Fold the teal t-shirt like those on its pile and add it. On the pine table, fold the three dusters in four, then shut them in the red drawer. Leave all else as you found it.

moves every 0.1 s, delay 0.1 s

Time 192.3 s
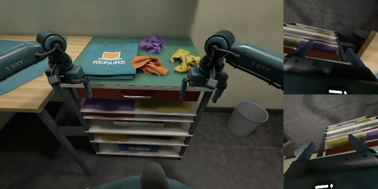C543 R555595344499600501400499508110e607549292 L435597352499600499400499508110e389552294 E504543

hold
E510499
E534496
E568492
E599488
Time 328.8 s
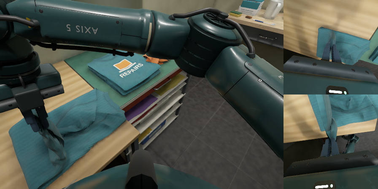C546 R446566293483597485571522567007e527528308 L407566334484598485571522567008e379529280 E500546

R497500498 L496500497500499500500 B500499495
L497500498 B500499497
R499500500 L499500499 B500499498
hold
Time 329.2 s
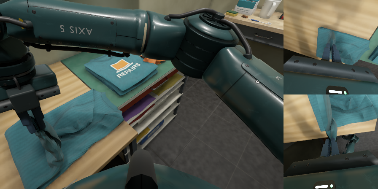C546 R445566292484597485570523568007e526528307 L405566333484598485570522568008e378529278 E500546

hold
L499500500
hold
hold
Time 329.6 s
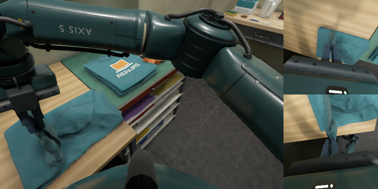C546 R444566292484597485570523568007e526528307 L405566333484598484570522568008e378529278 E500546

hold
R502502502 L503502502
R505505505499500501500 L506505505499500501500e505496507
R510510511497500503500 L510511511497500503500e510491513
R515514515496500503500 L514514515497500504500e515489519
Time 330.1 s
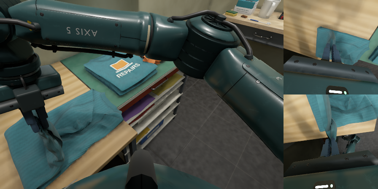C546 R446568294482597483570524568007e527529308 L407568334483597483570524568008e379529279 E500546

R516516516496500503500 L517516516497500503500e518488521
R515517515497500504500 L516517516497500503500e520487521
R515517515497500504500 L515517516497500504500e521489520
R516517516496500503500 L516517515497501504500
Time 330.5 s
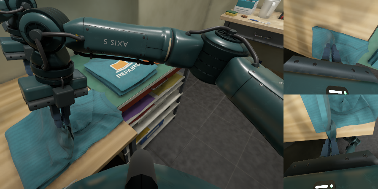C546 R453575301477595479568531566007e537536312 L414575342478595478568531566008e387523288 E500546

R515518515496500503500 L515518515496501504500
R514518515496500503500 L515519515496500503500
R514518515497500504500 L515519515497500503500
R515518515497500504500 L515519514498500503500
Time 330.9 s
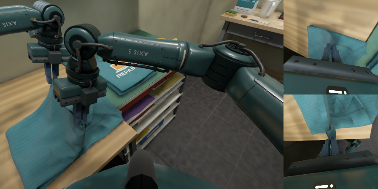C546 R460583308472592473566539564007e546543313 L421583348472592473566539564008e397524298 E500546

R515519514497500503500 L515519514498500503500
R514519514497500503500 L514519514497500503500
R514519514497501503500 L514520514497501503500
R514520514497501502500 L514520514498501503500
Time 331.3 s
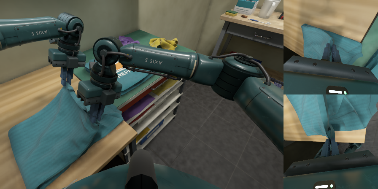C546 R466592314467589469564545562007e555550314 L427592355468589469564545562008e408529306 E500546

R513520514497500502500 L514520513498500503500
R513521514498500503500 L514521513498500503500
R513521513498500503500 L514522513498500503500
R512520512497500503500 L512520513498500503500
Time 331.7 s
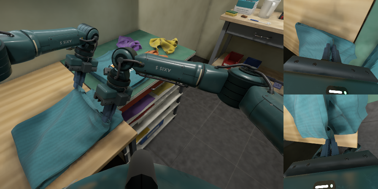C546 R472601320464587466563550560007e561557312 L433601361464587465563550560008e422536312 E500546

R509515510 L509516510498501502500
R506509506499500501500 L506509505499501501500
L502504502
R500501500
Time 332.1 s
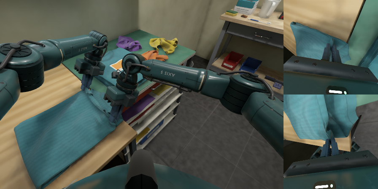C546 R476607323462585463561553558007e563561311 L437607364462585463562553558008e435543315 E500546

hold
hold
R501501501 L502501501
R502503502 L503503502501500499500
R505507503499500501500 L506507504502500498500
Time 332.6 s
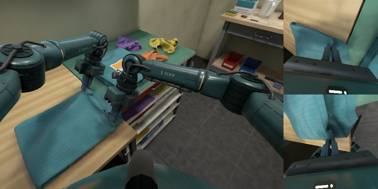C546 R476607324462585464561553559007e564561311 L437607364462585464562553558008e437544315 E500546

R507510505 L507510505503499497500
R507511506 L509511506504500496500
R507510506 L508510506504500496500
R505508504 L506507504503500497500
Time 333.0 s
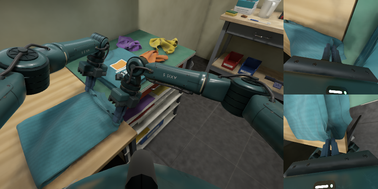C546 R478611326461584463561554558007e565563310 L440611366465588467564548561008e438546315 E500546

R503505503499501501500 L504505503
R501502501
R501501500500500500500
R500500500
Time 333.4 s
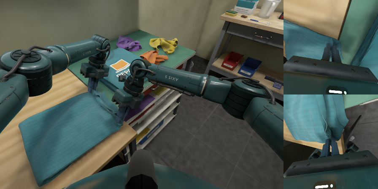C546 R480614327460584462561555557007e566564310 L442614368468590470565544562008e439547315 E500546

hold
R500500500500500500497 L501501500500500499497
L501501501501500499504
R500500501501500499506 L501500501501500499510
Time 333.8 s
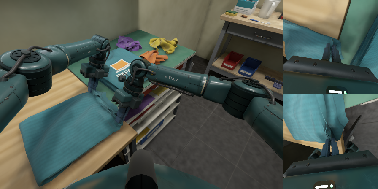C546 R480614327460584463561555558007e566564310 L442614368468590470565544562007e439547315 E500546

R501500502502500498500 L501500501502500498505
R501500502502500498516 L501500502503500497505
R502500502502500497500 L502499502503500497500
R503499503502500497515 L503499503502500497515
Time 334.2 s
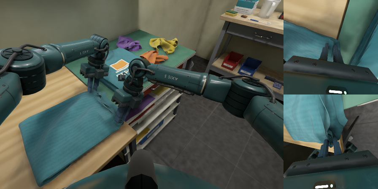C546 R481614328462586465562552559021e566563310 L443614368471592473567540563020e436546314 E500546

R504498504503500498500 L503499504502500497500
R506498506503499497500 L505499505503500496500
R510497510504499495500 L510498509506500493500
R513496514507500493500 L514497514509499491503
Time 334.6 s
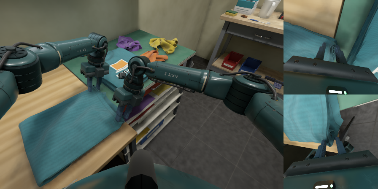C546 R483613330467589468564546561032e566561311 L445613370477594477569533565031e433545314 E500546

R515494514508500492500 L514494513510499490500
R514490512508500492505 L511489509510500490500
R510482508508500492500 L506481501509500491500
R507475504507500492507 L504474495507500492505
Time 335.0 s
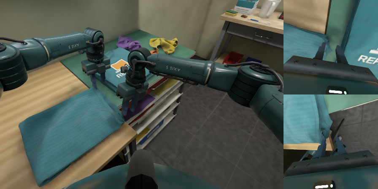C546 R489609335478595479569530566036e567555312 L450609375491599491572513569034e426542313 E500546

R506474502507501493500 L501473492506500493500
R507476502506501494503 L500475490505501495503
R507480503504502495500 L497480489502502497500
R506484503503503496503 L494484489500503499503
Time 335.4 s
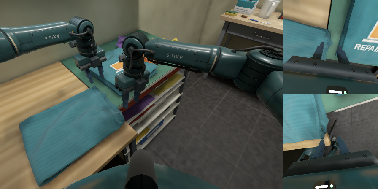C546 R492598336488599489572517567042e567546314 L451598371500600500573500568042e412535309 E500546

R507486504503504496500 L491486486500504500500
R508486504502504497503 L489486484500505500503
R508487504502504497500 L487487482499504500500
R508488506503504497503 L485488481499504500503
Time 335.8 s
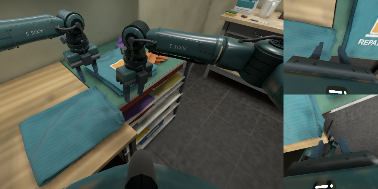C546 R495592338492599493577510563048e568541314 L446592365500600500577499564048e404531304 E500546

R509490506503504497500 L483490480500504500500e478492483
R510491506502504496503 L480491478500504500503
R510493507502504496500 L479494477499504500500
R509495507503504497500 L478496477499504500500
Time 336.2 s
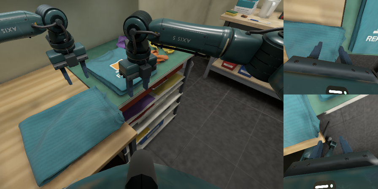C546 R499587341497600498581504559054e569537314 L438587355500600500581499559054e394528297 E500546

R508498506502503498500 L483498482500503500500
R505499504501502499500 L489499489500502500500
L495500495
hold
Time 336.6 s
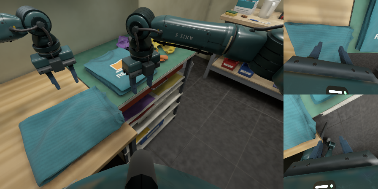C546 R502586343500600500583500555054e570536314 L432586348501600500583499555054e386528289 E500546

L500500500
hold
hold
B500501506
B500502516
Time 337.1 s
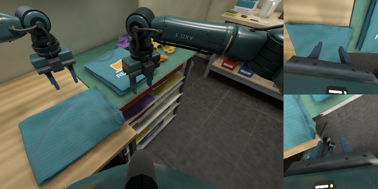C546 R502586343500600500583500555054e570536313 L432586348501600500583500555054e386528289 E500546

B501503527
B501505537
B501506546
R500500500 B501507554
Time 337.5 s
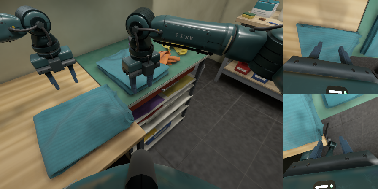C546 R502586343500600500583500555054e572536312 L432586348500600500583500556054e388528291 E500546

B502507562
B502508568
B501509572
B501510574
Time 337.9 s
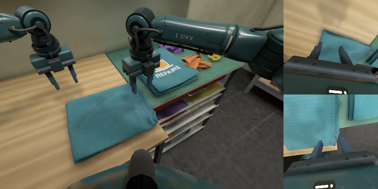C546 R502586343500600500583500555054e573536311 L432586348501600500583500556054e388528292 E500546

B502510576
B502509576
B501509574
B501509570
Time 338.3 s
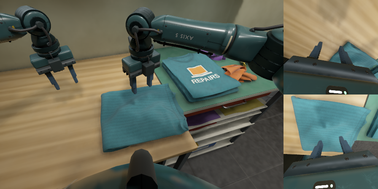C546 R502586343500600500583500555054e573536311 L432586348501600500583499556054e389528292 E500546

B501508566
B502507559
B502507552
B501506543
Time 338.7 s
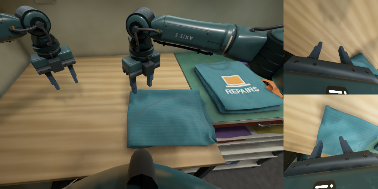C546 R502586343500600500583500555054e572536312 L432586348501600500583499556054e388528291 E500546

B500504533
B500502522
R501500500500500500500 B501501512
hold
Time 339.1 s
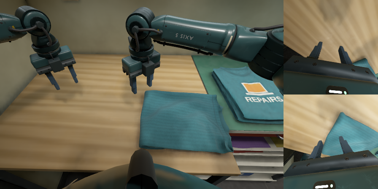C546 R502586343500600500583500555054e570536313 L432586348501600500583499556054e386528289 E500546

hold
hold
hold
hold
R501501502500501500500 L505501497500502500500
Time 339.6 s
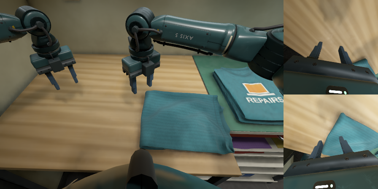C546 R502586343500600500583500555054e570536314 L432586348501600500583500556054e386528289 E500546

R503501505500503499500 L511501492500504499500
R505502508500506499500 L521502486500507499500
R506504511501508498500 L529504480500510498500
R508505513501509498500 L534505478501511498500
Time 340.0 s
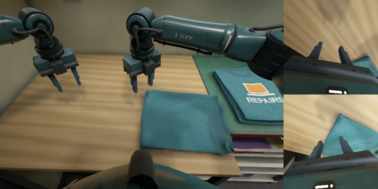C546 R503587345501600500586499551054e570536314 L437587345501600500586499550054e386528289 E500546

R507505512500509498503 L534505479501511498503
R506506511500509498500 L533506479500511498500
R506507511501510498500 L534507479500512498500
R505507510501509498500 L534506480500512498500
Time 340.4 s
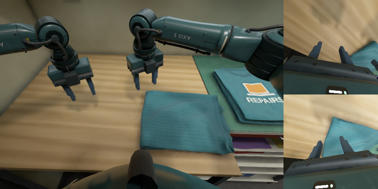C546 R506589350504600500592496539057e568536314 L452589335504600501594496535057e389529292 E500546

R504507510501509498500 L534506480500511497500e514498512
R503507509501509498500 L533508480500511497500
R502507508500509498500 L533508481500511498500
R502508507501509497500 L534508481500509497500
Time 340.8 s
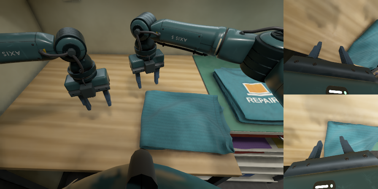C546 R508592355508600500597493525057e566537314 L467592326508600500598493517057e394529297 E500546

R501509506501508497500 L534509481500506496500
R501510506501508497500 L534509482501505496500
R502510506502508496500 L535510482501506496500
R501511506502507496500 L535511483500506496500
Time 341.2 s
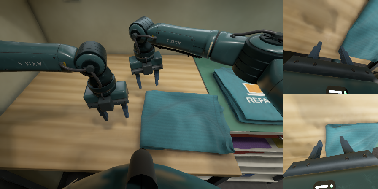C546 R509596358512599499599488512057e563539314 L482596318512599500599488506057e403531303 E500546

R500512505501507496500 L535512483500505496500
R500512504501508496500 L535513484501505496500
R501512504501508497500 L533512484501505496500e525508511
R500509502501505498500 L524509488500503497500e519506508
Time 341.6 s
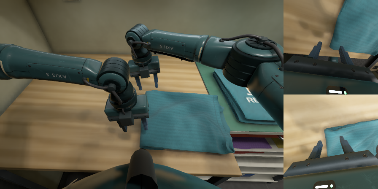C546 R509602360518598499598482500057e558541314 L497602310517598499598483498057e414536309 E500546

R500505501501503498500 L514506493500502498500e512502504
R499502501 L507503497e506500502
Le501503501
hold
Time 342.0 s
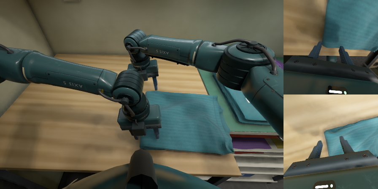C546 R509605360521598499598479494057e555543314 L505605307520598499598480494057e421537312 E500546

hold
R501504499500501500500 L499503500
R502508498500502500500 L499507500500501500500
R504513497500503500500 L499512499500502500500
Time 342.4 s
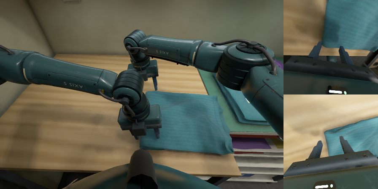C546 R509606360521598499598479494057e555543314 L505606307521598499598479494057e420539312 E500546

R505516496500503501500 L499516499500502500500
R504515497500503501500 L500516499500502500500
R502514499500502500500 L500514499
R501513500 L500511500
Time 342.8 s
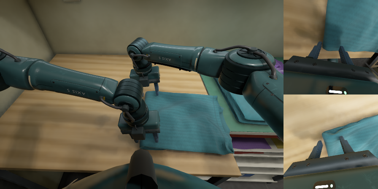C546 R511612359520598498597480489057e557546314 L505612306520598498597480491057e420542312 E500546

R500511500 L500510500
R500509500 L500510500
R500508500 L500508500
R500505500 L500505500
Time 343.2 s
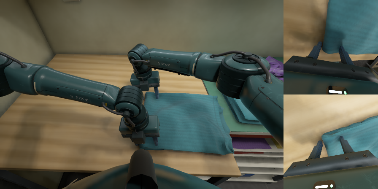C546 R511617359520598498597479488057e557549314 L505617306520598498597479491057e421545312 E500546

R501503500 L501503500
hold
hold
hold
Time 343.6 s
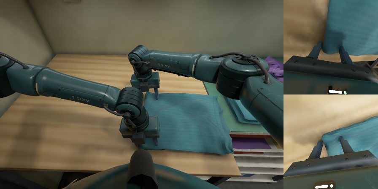C546 R511618359520598498597480488057e557549314 L505618306520598498598480491057e421546312 E500546

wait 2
R501503500499500499497 L501503500499500499496
R502503500499500499492 L502503500499500499491
R503503500
R504503500500500500495 L504502500500500499494
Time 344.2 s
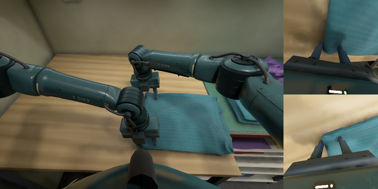C546 R511618359520598497597480489050e557550314 L505618306520598498598480491049e422546312 E500546

R505503500
R504502500500500499493 L503501500500500499495
R504502500 L503501500
R503501500500500499495 L502501500500500499494
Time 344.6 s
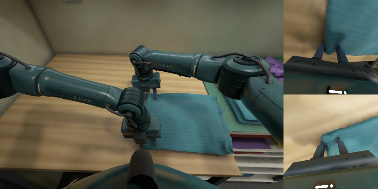C546 R512618359520598497597480488039e558550314 L506618306520598498597480491039e422546312 E500546

L502501500
R502501500500500500495 L501501500500500500495
R502501500 L501501500
R501501500500500500494 L501501500500500501494
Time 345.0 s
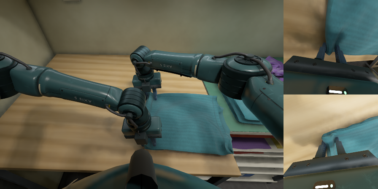C546 R513618359521598497597479488029e558550314 L507618306521598498597479491029e423546312 E500546

R501501500 L501501500
R502501500500500500494 L501502500499500501494
hold
R501502500500500500494 L500502500500500500493
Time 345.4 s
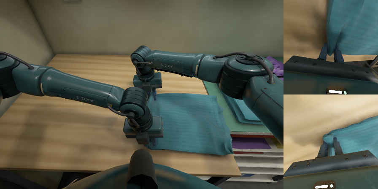C546 R514618359521598498597479488020e559549314 L508618306521598498597479491020e424546312 E500546

R502502500 L500502500
R502502500500500501494 L500503499500500501492
R502502500 L501503499
R501503500499500500495 L501503500
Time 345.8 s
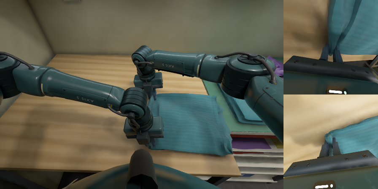C546 R515618359520598498597479488012e560549314 L508618306521598498597478491014e424546312 E500546

R501503500 L501503500e504496502
R501503500500500500495 L501503500500500501493e505496502
R502503500500500501495 L502502500e503500501
L502503500499500500500
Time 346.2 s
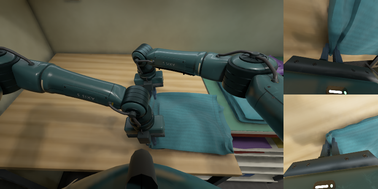C546 R515617359521598498597479488008e560549314 L509616306521598498597479490013e425544313 E500546

R501503500
hold
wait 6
R502500500 L500499499500500501500
R502495500500500501500 L501495499500500502500
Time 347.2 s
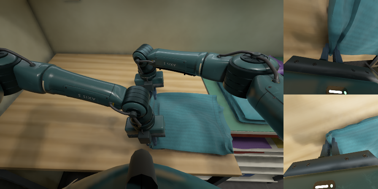C546 R515617359520598497597480488008e561549314 L509617306521598498597478491013e425545313 E500546

R502487500500500503500 L503487500500501503500
R503479499500500504500 L503480500500501504500
R503476499500500504500 L504477500500501505500
R504476500500500504500 L505476500501501505500
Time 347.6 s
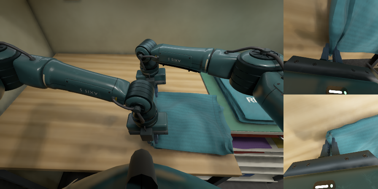C546 R516611358517599498598483488008e565546314 L510611306517598498598482490012e428541313 E500546

R505476500500499505500 L506476500501500505500
R505477499500499505500 L507477499500499505500
R507477499501500504500 L508477499500500504500
R507477500501500504500 L508477499500500504500
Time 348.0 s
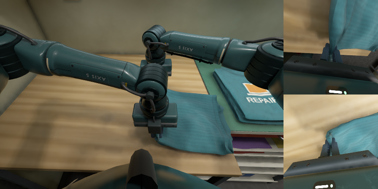C546 R519601358510600498599490489008e572541313 L513600306510600499599490489012e434534314 E500546

R507477500500499505500 L509477499500500505500
R508477500500499505500 L509478499501499505500
R509478499500499505500 L509477500501499505500
R508478499500499504500 L508477500500499504500
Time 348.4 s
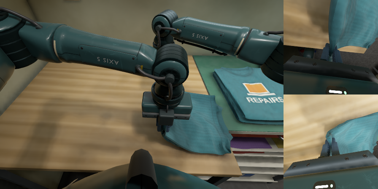C546 R522590358503600500599497489008e578537312 L517590305503600499599497490012e441527314 E500546

R507478500500500503500 L509478499500499503500
R507477500500500503500 L509478499501500503500
R507477499500499503500 L509477500500500503500
R507478499500499502500 L508478500500499502500
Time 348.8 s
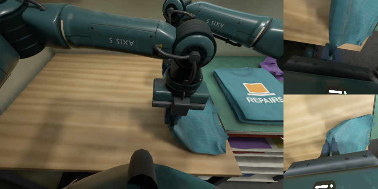C546 R526580358497600500599503490008e583533310 L521580305498600500600502491012e448521313 E500546

R505484500500499502500 L506484500500499502500
R503491500 L504491500
R502496500 L502496500
hold
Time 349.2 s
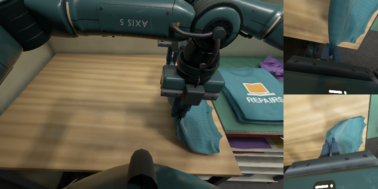C546 R528573358494600500600506492008e586531309 L523573305495600500600505492012e452517312 E500546

hold
L500500500
hold
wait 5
R500497500e500496500 L500497500e500495499
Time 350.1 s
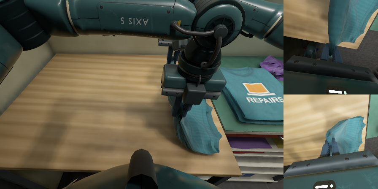C546 R528572357495600500600505492008e586530309 L523572305495600500600505492012e452517312 E500546

R500492500e500491500 L500492500e500489499
R500486500e500486500 L500486500e500485500
R499481500e500481500 L500481500e500482500
R500476500e499479500 L500477500e500479500
